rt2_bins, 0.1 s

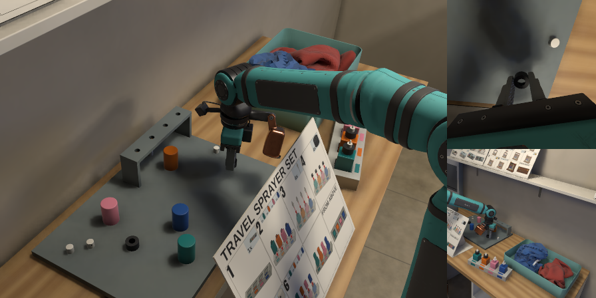R 626 -122 53, 0 0 -100, 53 -85 0, 28. Base. Camera 78 595 824, 48 -61 -63, -75 -66 5

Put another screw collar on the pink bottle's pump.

0 120 111 134 128 128 141 204 128 128 128
